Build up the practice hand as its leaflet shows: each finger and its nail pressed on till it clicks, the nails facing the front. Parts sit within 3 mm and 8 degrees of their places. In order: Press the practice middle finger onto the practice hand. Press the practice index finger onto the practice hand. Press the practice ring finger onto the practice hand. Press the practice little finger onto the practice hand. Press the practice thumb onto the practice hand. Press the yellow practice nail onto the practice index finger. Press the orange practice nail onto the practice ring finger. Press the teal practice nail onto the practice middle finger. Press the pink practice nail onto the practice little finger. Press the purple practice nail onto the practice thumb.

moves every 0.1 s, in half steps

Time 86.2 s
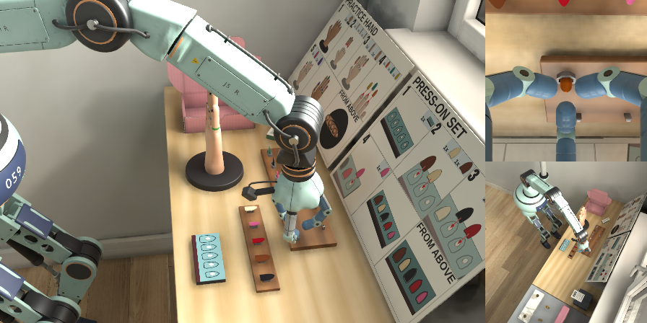C539 R531680417508600501535496593018t500483633i515509633m485508633e450579435

R498516500
R500508500
hold
hold
Rt500505500i496497500m504498500
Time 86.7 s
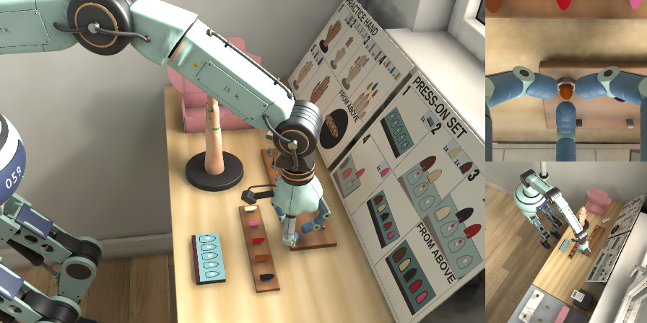C539 R531681417509600501535496593018t500483633i515509633m485508633e451580435

hold
Rt500505500i496497500m505498500
Rt500505500i495497500m505497500
Rt500504500i495498500m504497500
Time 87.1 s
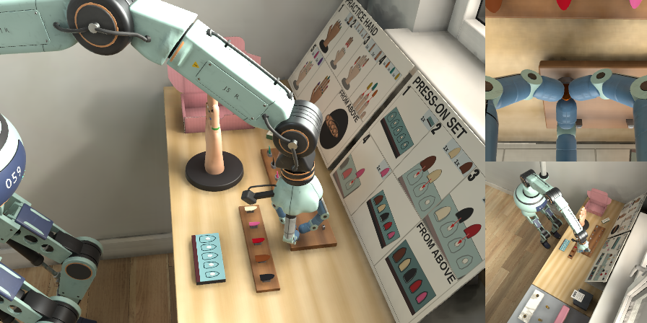C539 R531681417509600501535496593005t500490633i510505633m491506633e451580435

Rt500505500i495498500m504497500
Rt500505500i495497500
Rt500501499i498499498m502499498
hold
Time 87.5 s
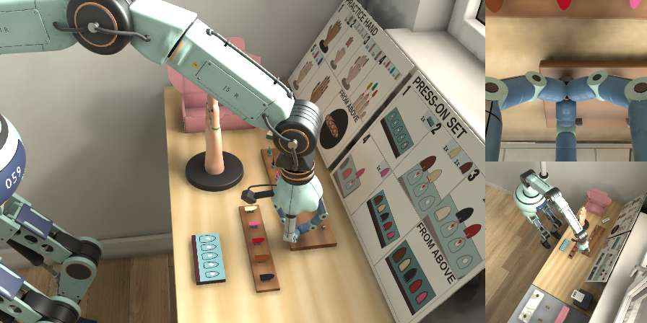C539 R531681417509600501535496593002t500492634i508505634m491505634e451580435

R500494500
R500484500
R500468500
R502458500
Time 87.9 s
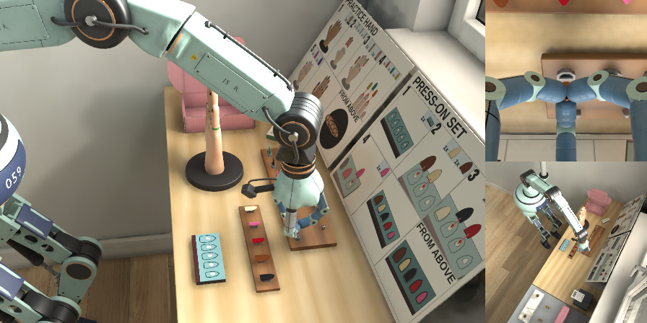C539 R531676417509600501535496593002t500491633i508505633m492505633e450578435

R500452500
R500456500
R500472500
hold
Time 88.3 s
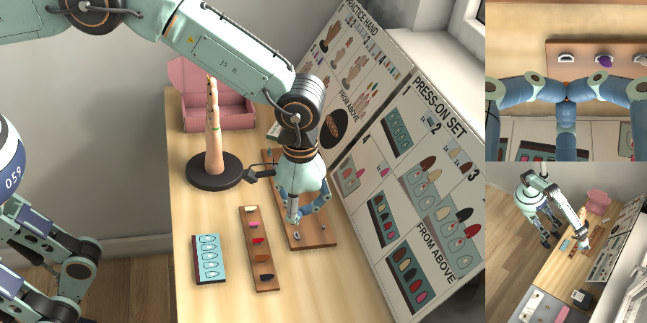C539 R531669417509600501535496593002t500491633i508505633m492505633e448572435

hold
hold
R489478512500500498500
R476452525
R465428539501500496500
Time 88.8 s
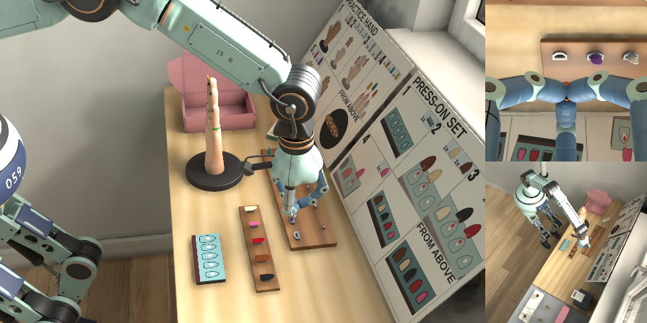C539 R529664420510600502535495593002t500491633i508505633m492505633e446565437

R457420546501500494500
R455414547501500494500
R455414547501500496500
R457416546501500496500
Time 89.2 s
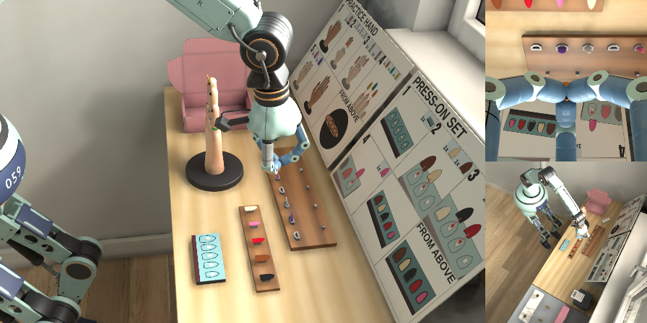C539 R519646430515599502535493593002t500491633i508505633m492505633e435544443

R457414548501500496500
R454416549501500494500
R452420551503500495500
R451434553503500497500
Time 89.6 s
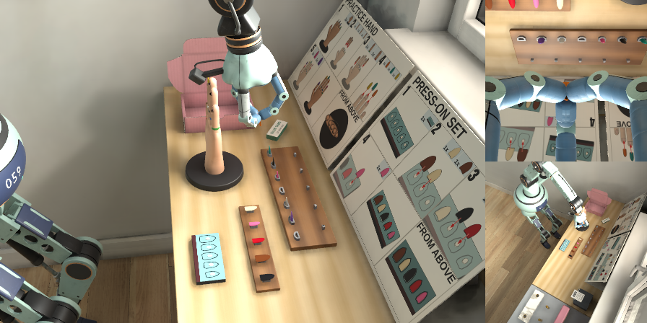C539 R509628441520598503535490593002t500491633i508505633m492505633e420528448

R450448557
R448464556500500500500
R448474558
R446484558
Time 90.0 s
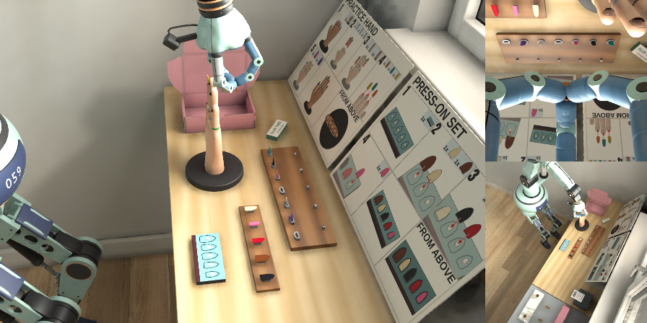C539 R498619453521598503535490593002t500491633i508505633m492505633e407520453

R447494556
R449506554
R457516548
R473530529
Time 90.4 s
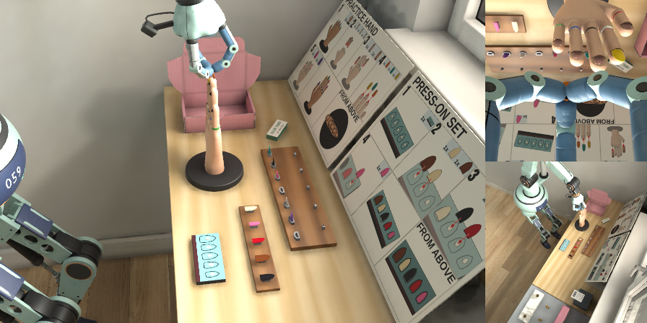C539 R487620465521598503535490593002t500491633i508505633m492505633e400516456

R489540512
R498528502
hold
R500500500
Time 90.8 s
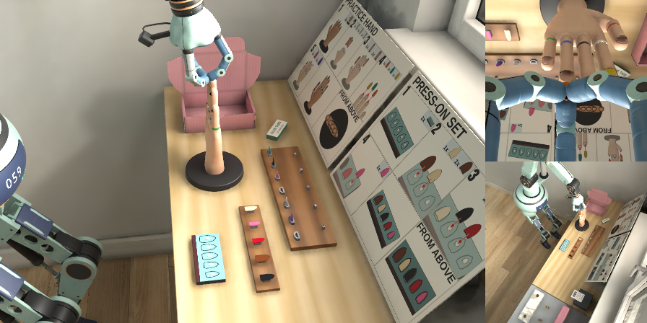C539 R485626466521598503535490593002t500491633i508505633m492505633e401516456

hold
hold
R502506500
R502510502
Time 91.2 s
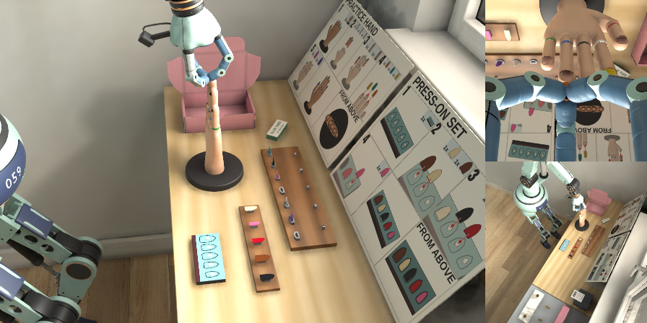C539 R486626466521598503535489593002t500491633i508505633m492505633e402517456

R502516502
R502518500
hold
R500504500
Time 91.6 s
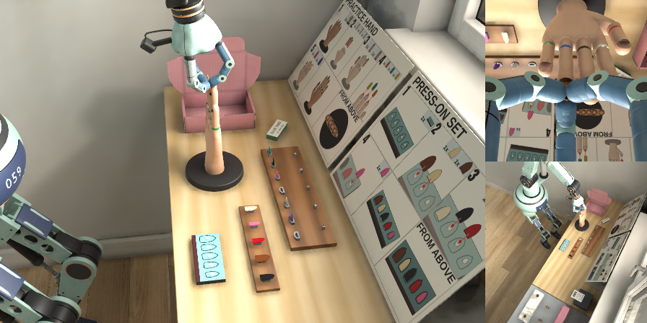C539 R486629467521598503535490593002t500491633i508505633m492505633e403518456

hold
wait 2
R502502500
R502506498
R500510500i499499499m501500499
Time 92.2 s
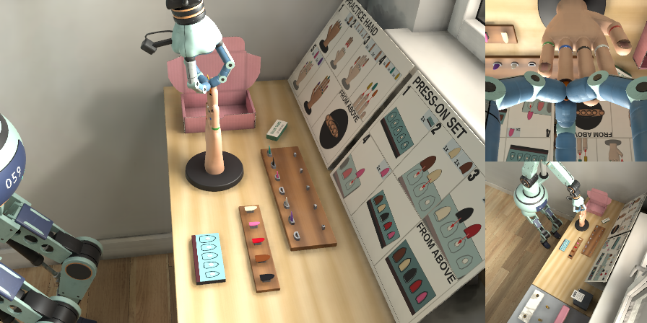C539 R486630467521598503535489593002t500491633i508505633m492505633e404518456

R500508500i500499500m501500500
Rt500499500i501501500m499500500
Rt500496500i503502500m497502500
Rt500494500i504503500m495503500
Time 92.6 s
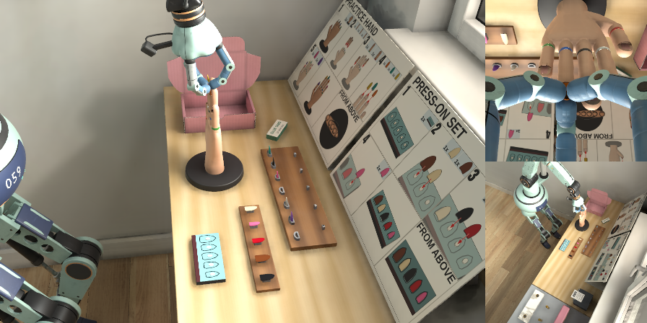C539 R486631467521598503535489593004t500490633i509505633m491505632e404518456

Rt500492500i506504500m492504500
Rt500495500
Rm497501500
hold
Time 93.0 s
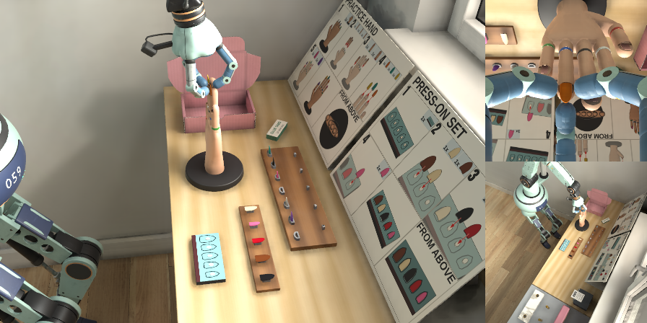C539 R486631467521598503535490593019t500483633i515509633m484509632e405518456

Rm501500500
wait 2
R500490500
R498482500
R492486498
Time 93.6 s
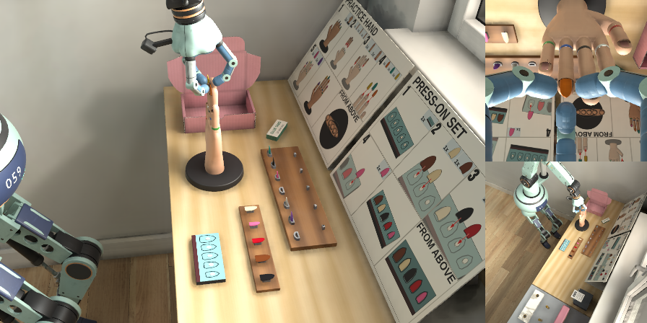C539 R486629467521598503535489593019t500483633i515509633m485509632e403517456

R486494497
R482498496
R484502496
R490506498
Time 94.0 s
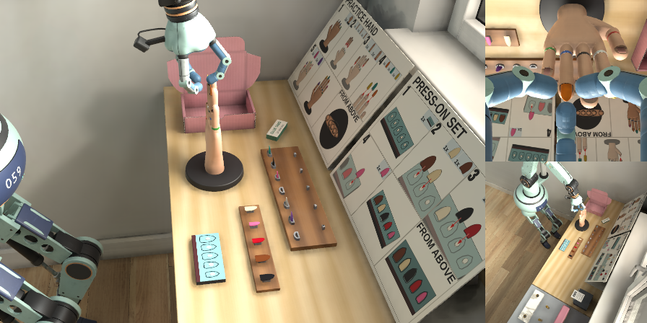C539 R483628466521598503535489593019t500483633i515509633m485509632e401516456

R496510499
R500510500
R502508500
R502506500m500500501
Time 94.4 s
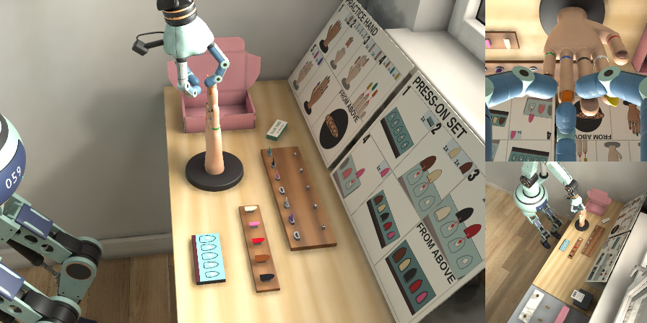C539 R482630466521598503535489593018t500483633i515509633m486508631e401516456

hold
R500498500
R498490500m499501503
R500478500
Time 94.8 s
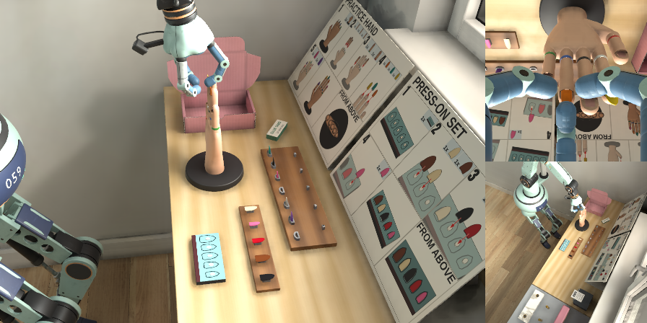C539 R482629466521598503535489593018t500483633i515509633m485508633e401516456

R500472500m500500501
R500480500m500500499
hold
hold
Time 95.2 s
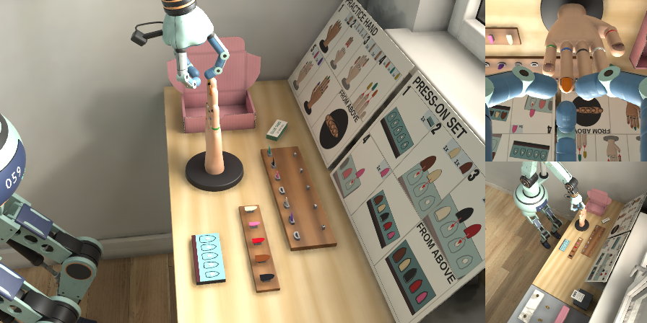C539 R482625466521598503535489593018t500483633i515509633m485509633e399515456

hold
R517486508
R539474519
R568482534
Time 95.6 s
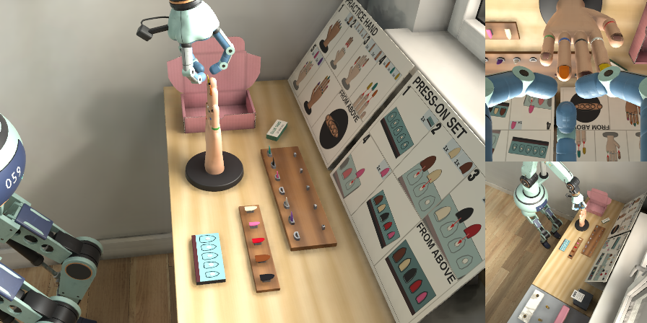C539 R486622468521598503535490593018t500483633i515509633m485509633e400516456

R591494543
R603496544
R600494539500500500500
R601492527499500506500
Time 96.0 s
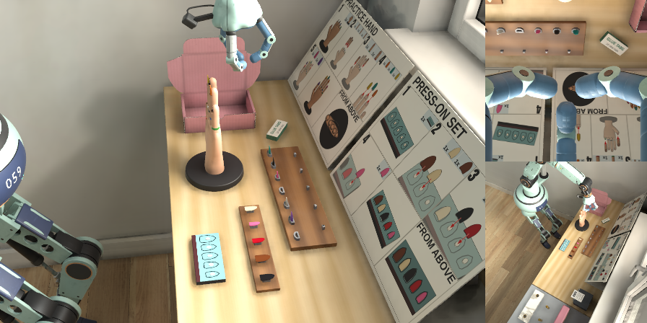C539 R507621476519598503535490593018t500483633i515509633m485509633e417526461

R593500517498500510500
R567542513498500508500
R532586513499500506500
R508606512499500504500
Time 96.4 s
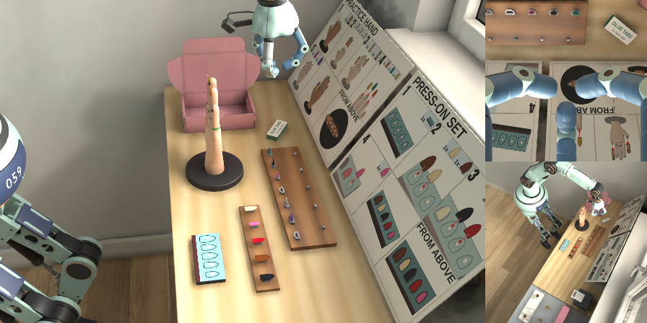C539 R522629480512599501535494593018t500483633i515509633m485509633e433541464

R497610512500500502500
R493610511502500502500
R493606511502500502500
R494598509500500502500
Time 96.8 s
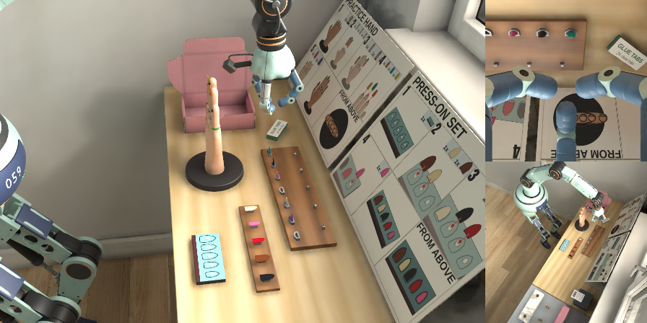C539 R521650482510600502536495593018t500483633i515509633m485509633e440551466

R496590509500500502500
R499576506
R500564502500500500500
R502556500
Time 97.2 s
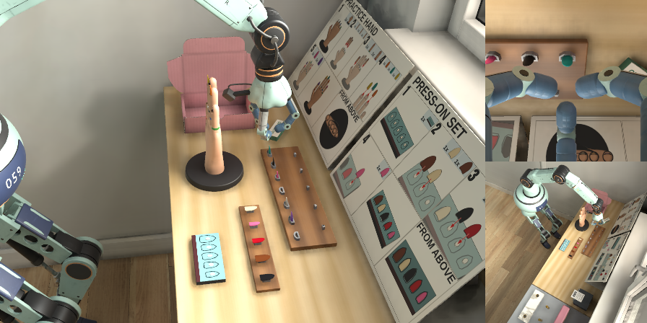C539 R520670483508600501536496593018t500483633i515509633m485509633e445560468

R503550503
R502530500
R500508500
hold
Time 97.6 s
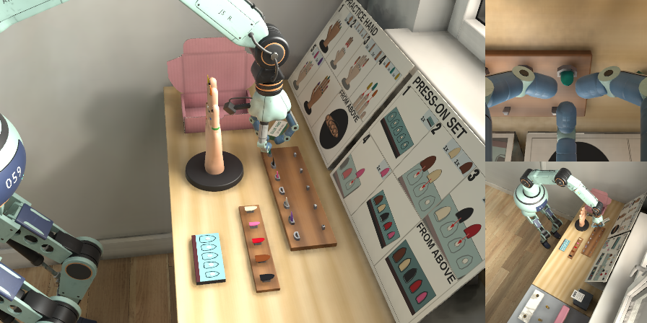C539 R521677484508600501536496593018t500483633i515509633m485509633e447565469

hold
R498510500
R498518502
R498520502
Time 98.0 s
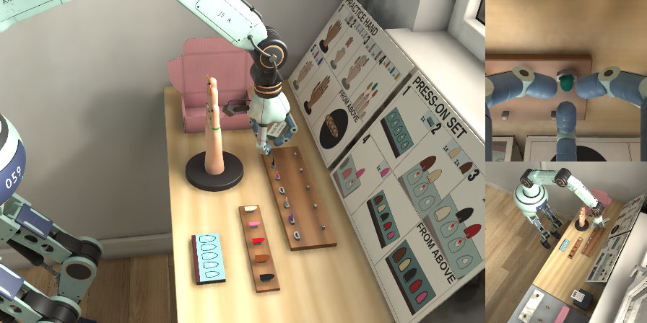C539 R520679484508600501536496593018t500483633i515509633m485509633e447566469

R500514500
R500508500
hold
hold
Rt500505500i495497500m504497500
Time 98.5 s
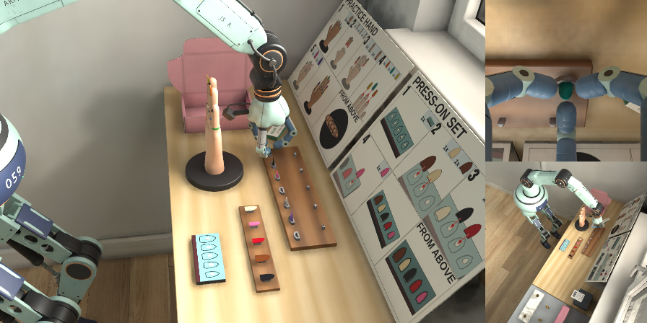C539 R520681484508600501536496593018t500483633i515509633m485509633e447567469

hold
Rt500505500m504497500
Rt500504500i495497499m505497500
Rt500504500i495497500m505498500
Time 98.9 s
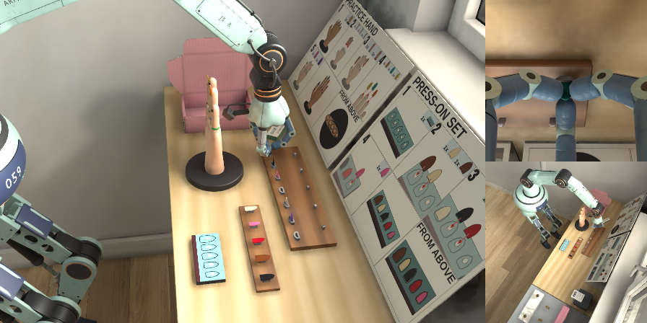C539 R520681484508600501536496593007t500489633i510506633m490506633e447567469

Rt500505500m505498500
Rt500502500i500499500m501500500
Rt500501499i498499498m502499498
Rt500500498
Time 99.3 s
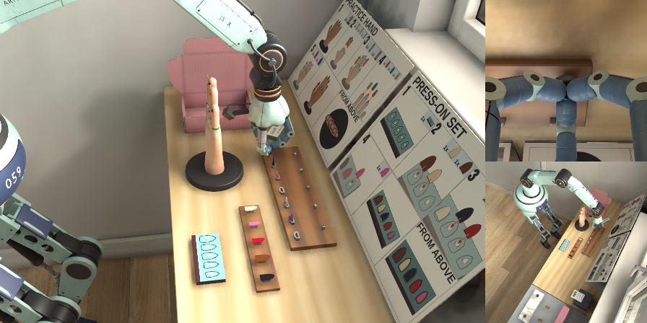C539 R520681484508600501536496593003t500491633i508505634m492505634e447567469

R500494500
R500484500
R500468500
R500456500m501499499
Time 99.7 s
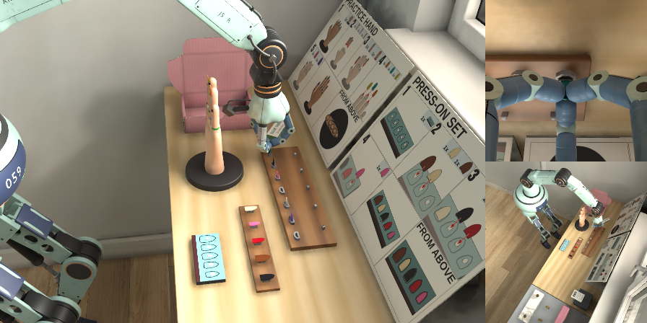C539 R520679484508600501536496593003t500490632i508505633m492505633e446564469

R500452500t500501500
R500456500
R500474500i499499499
hold
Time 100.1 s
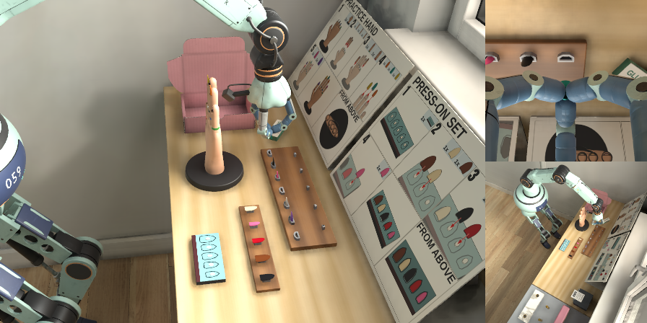C539 R520669484509600501536496593003t500490633i508505633m492504633e444559468

hold
R500500500
R500496500
R500474500
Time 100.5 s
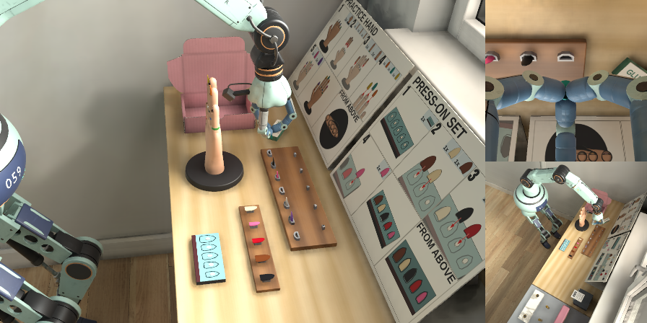C539 R520668484508600501536496593003t500490633i508504633m492504633e444559468

R500448500
R500422500
R500404500
R498400500
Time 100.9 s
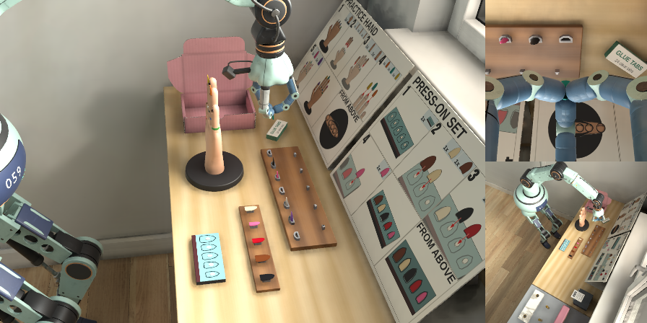C539 R520652484509600501536496593003t500490633i508504633m492504633e439551467

R495402497500500500500
R487402495501500496500
R477402493502500492500
R460408487501500488500
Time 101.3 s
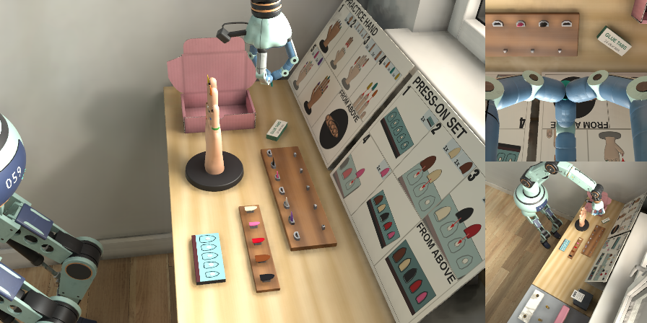C539 R517631483512599502535494593003t500490633i508504633m492504633e430539465

R445424481502500484500
R433450479503500488500
R428472476501500494500
R428486476500500498500
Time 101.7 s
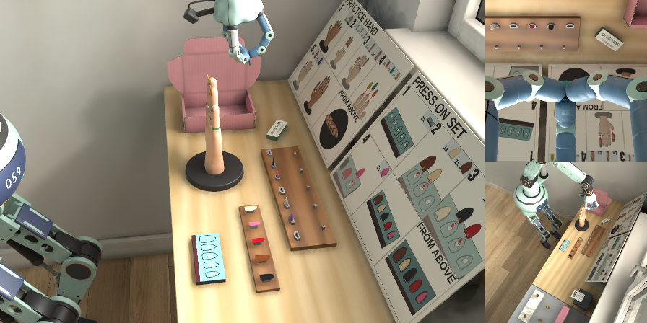C539 R503619478522598503535489593003t500490633i508504633m492504633e413523461

R430492476
R431498476
R435504479
R452518485
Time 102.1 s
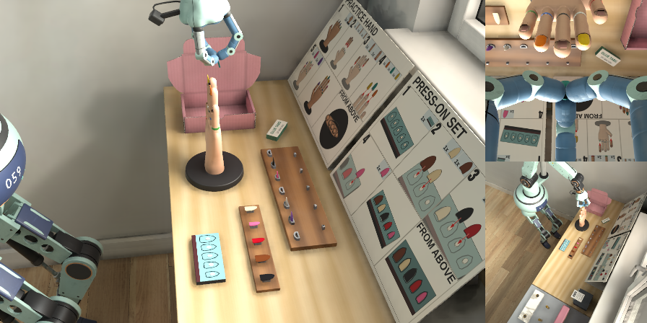C539 R488618473522597504535489593003t500490633i508504633m492504633e400516458

R472530490
R489524495
hold
hold
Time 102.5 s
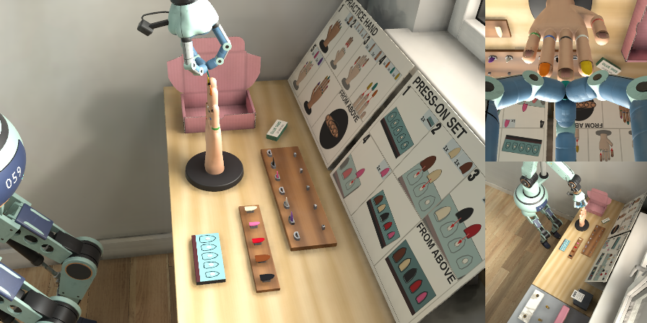C539 R485623472522598503535489593003t500490633i508504633m492504633e399516457

R500500500
hold
R500504500
R498508500
R500514500
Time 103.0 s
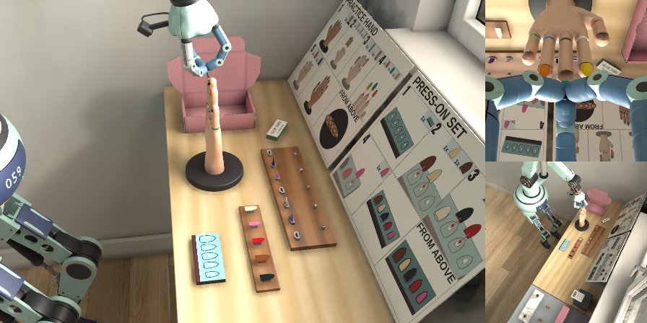C539 R485623472521598503535489593003t500490633i508504633m492504633e400516457

R502518500
R500512500
hold
hold
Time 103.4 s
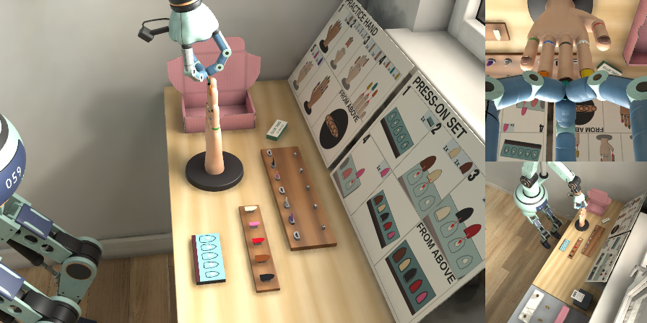C539 R485626472521598503535489593003t500490633i508504633m492504633e401516457

R500500500
hold
R504504501
R506506501
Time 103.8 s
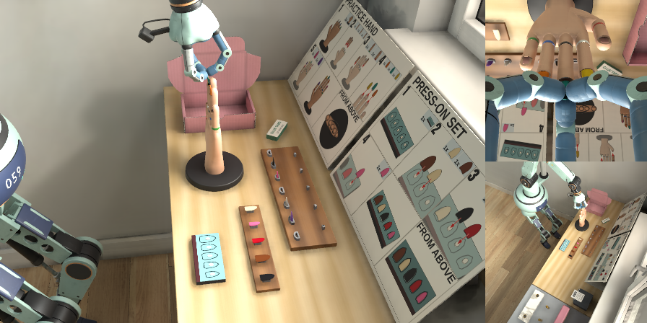C539 R485627472521598503535489593003t500490633i508504633m492504633e401516458

R504508501
R502510500i498500499
Ri499500500m501500500
Rt500499500i501501500m499501500
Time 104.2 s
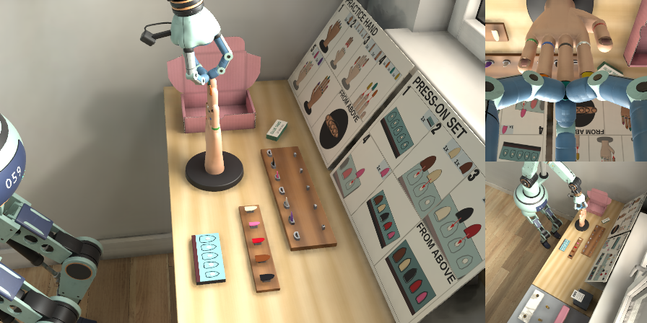C539 R485628472521598503535489593003t500490633i508505633m491505633e403517458

R500500500t500496500i503502500m497502500
Rt500494500i505503500m495503500
Rt500494500i506503500m494503500
Rm496502500
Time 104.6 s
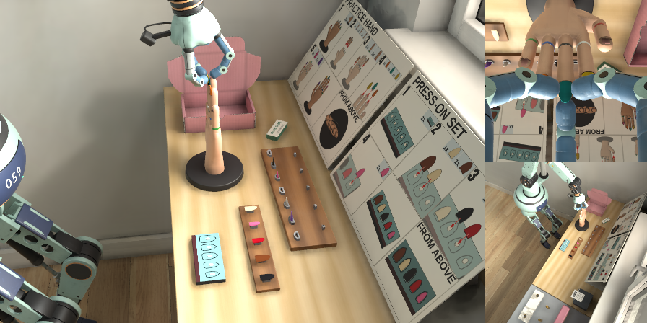C539 R485628472521598503535489593015t500484633i513507633m487507633e403517458

hold
hold
hold
R500490500
R498482500
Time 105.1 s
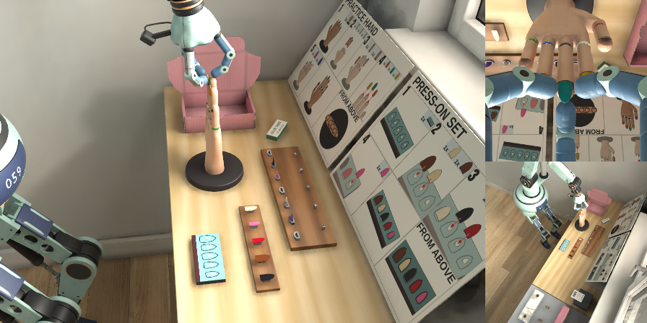C539 R485627472521598503535489593018t500483633i515508633m485508633e402517458

R494484499
R488492497
R484498496
R484504496
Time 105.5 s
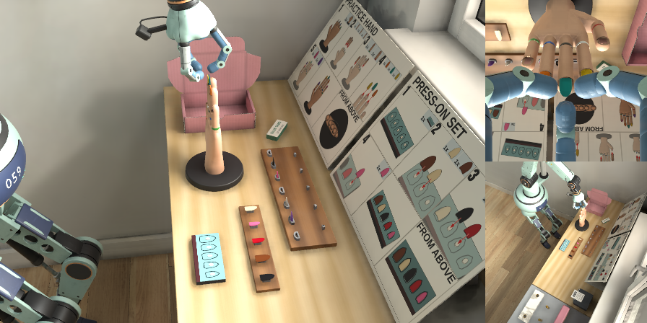C539 R483625472522598503535489593018t500483633i515508633m485508633e399516457

R492508498
R498510500
R502510500
R502508500
